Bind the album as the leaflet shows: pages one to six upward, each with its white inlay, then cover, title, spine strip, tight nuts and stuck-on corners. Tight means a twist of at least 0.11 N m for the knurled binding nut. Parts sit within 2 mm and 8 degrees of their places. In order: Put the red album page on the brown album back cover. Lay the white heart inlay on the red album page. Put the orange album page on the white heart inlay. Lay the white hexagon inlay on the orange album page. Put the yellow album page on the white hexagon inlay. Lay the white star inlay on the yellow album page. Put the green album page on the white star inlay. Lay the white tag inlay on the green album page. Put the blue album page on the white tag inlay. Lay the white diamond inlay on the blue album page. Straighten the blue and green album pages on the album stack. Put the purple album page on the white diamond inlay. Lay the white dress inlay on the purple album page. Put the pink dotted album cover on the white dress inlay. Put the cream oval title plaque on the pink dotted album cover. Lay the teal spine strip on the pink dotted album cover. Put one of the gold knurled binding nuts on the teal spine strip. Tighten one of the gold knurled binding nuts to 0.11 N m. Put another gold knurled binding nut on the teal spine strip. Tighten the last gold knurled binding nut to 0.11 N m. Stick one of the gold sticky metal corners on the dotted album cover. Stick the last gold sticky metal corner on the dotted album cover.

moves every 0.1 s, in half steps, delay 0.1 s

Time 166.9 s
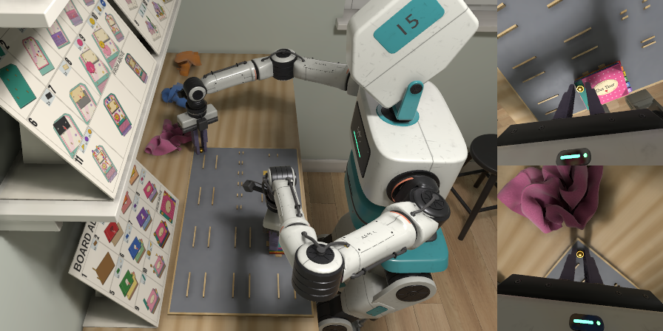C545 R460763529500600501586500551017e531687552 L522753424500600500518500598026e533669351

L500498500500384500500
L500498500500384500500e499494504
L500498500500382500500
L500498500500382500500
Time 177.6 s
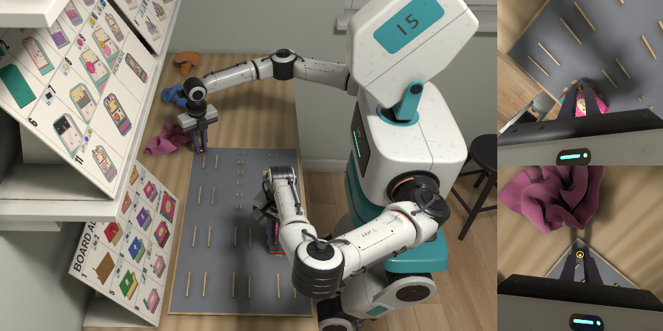C545 R460763529500600501586500551017e531687552 L522753424500600499432500573017e533667352

L500500500500618500500
L500500500500618500500e500502500
L500500500500618500500
L500500500500616500500
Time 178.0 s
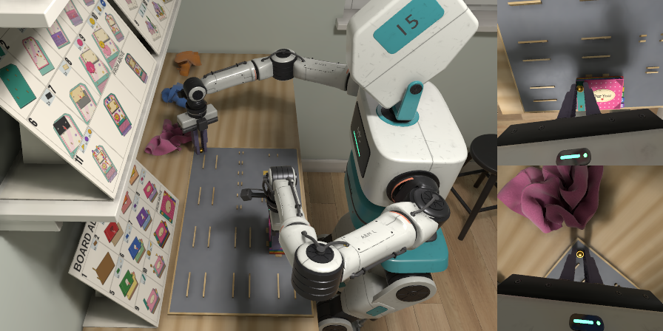C545 R460763529500600501586500551017e531687552 L522753424500600500515500599017e533668352

L500500500500616500500e500504500
L500500500500610500510
L500500500500568500509
L500500500500524500500
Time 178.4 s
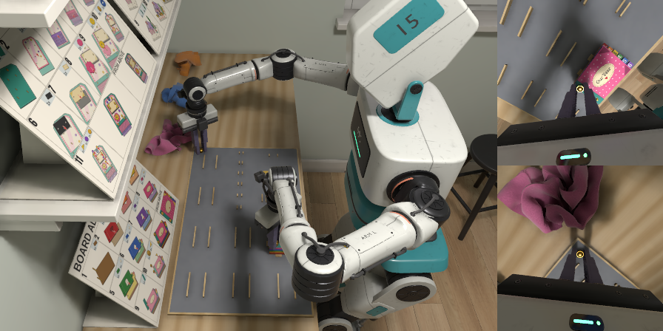C545 R460763529500600501586500551017e531687552 L522753424500600500579500562017e533669351

hold
hold
hold
hold
hold
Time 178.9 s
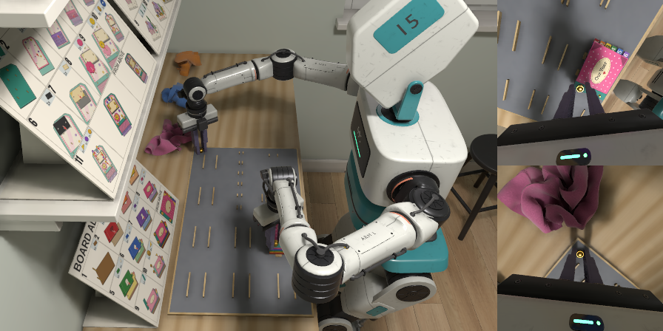C545 R460763529500600501586500551017e531687552 L522753424500600500585500553026e533670351

L500500500500450500500
L500500500500400500500e499492504
L500500500500384500500
L500498500500382500500
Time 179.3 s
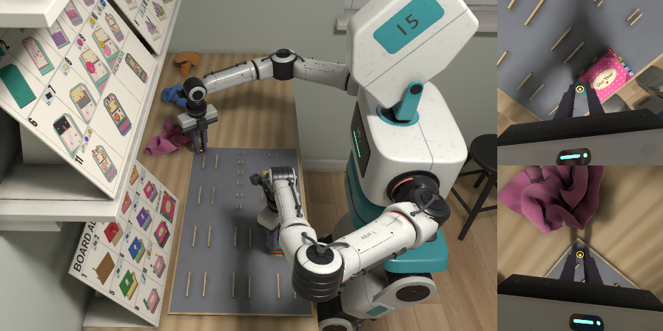C545 R460763529500600501586500551017e531687552 L522753424500600500541500591026e533669351

L501500498500382500500e501494498
L500500500500382500500
L500500500500384500500
L500500500500384500500e499492504
